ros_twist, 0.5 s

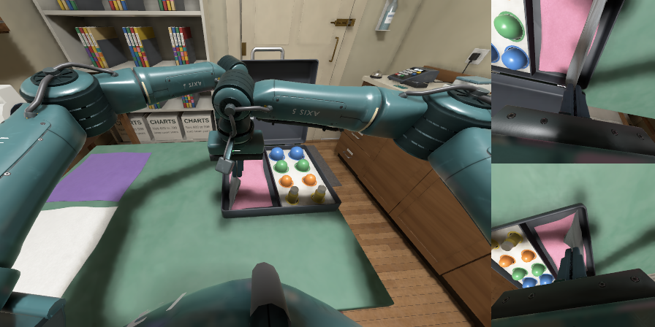R 423 61 127, 20 4 -98, -15 99 1, 2. L 598 90 124, 20 3 -98, -17 99 -1, 2. Base. Head 6 40. Camera 114 8 419, 76 7 -65, 10 -100 0

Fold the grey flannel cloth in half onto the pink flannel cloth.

right_twist: {linear: {x: -0.010, y: 0.056, z: 0.068}, angular: {x: 0.00, y: 0.00, z: 0.00}}
right_gripper: {position: 0.000}
left_twist: {linear: {x: -0.009, y: 0.056, z: 0.067}, angular: {x: 0.00, y: 0.00, z: 0.00}}
left_gripper: {position: 0.000}
cmd_vel: {linear: {x: 0.000, y: 0.000}, angular: {z: 0.000}}
head: {pan: 0.00, tilt: 0.00}
